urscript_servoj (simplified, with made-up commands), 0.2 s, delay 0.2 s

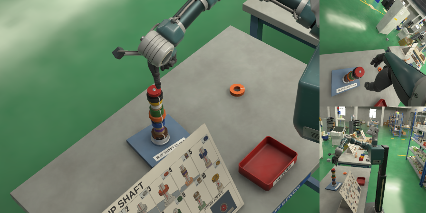R joints 111 5 -108 87 89 -105 140, 536 33 321, 0 -1 -100, 44 -90 0, 58, tips 15 10 124, 24 83 125, 6 83 125, -10 40 66, -21 40 60. Torso joints 753. Base. Camera -86 976 1396, 38 -57 -73, -87 -48 -8
servoj([1.9327, 0.0873, -1.8884, 1.5212, 1.5459, -1.8305, 2.4397])
rq_move(100)
set_thumb([0.015, 0.010, 0.124])
set_index([0.024, 0.083, 0.125])
set_middle([0.006, 0.083, 0.125])
set_ring([-0.010, 0.040, 0.066])
set_little([-0.021, 0.040, 0.060])
set_torso([0.753])
set_base([0.000, 0.000, 0.0000])

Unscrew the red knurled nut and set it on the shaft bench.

servoj([1.9007, 0.0462, -1.9032, 1.3668, 1.5900, -1.8855, 2.5031])
rq_move(99)
set_middle([0.006, 0.084, 0.125])
set_ring([-0.010, 0.040, 0.067])
set_base([0.000, 0.000, -0.0004])
